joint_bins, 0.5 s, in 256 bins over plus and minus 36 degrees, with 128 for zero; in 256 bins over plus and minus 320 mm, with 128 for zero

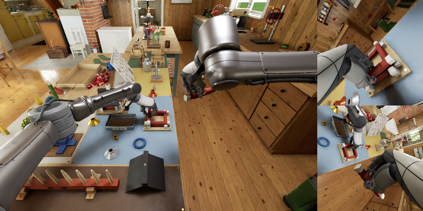R joints 89 60 -67 133 66 -91 53, 580 -139 363, 13 -39 -91, 86 50 -9, 13, tips 16 36 134, 26 66 135, 6 64 135, -11 46 60. L joints 71 29 -68 59 102 -48 -62, 800 56 66, 26 -3 -97, -3 100 -3, 13, tips 16 -34 134, 26 -63 136, 7 -64 135, -11 -47 60. Torso joints 714. Base. Head 0 38. Camera 144 0 645, 79 0 -62, 0 -100 0

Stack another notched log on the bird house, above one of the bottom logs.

128 128 128 128 128 128 128 0 128 128 128 128 128 128 128 128 128 128 128 128 126 126 129 125 128 128 125 0 128 126 127 128 129 127 128 129 127 128 128 128 128 128 128 128 128 128
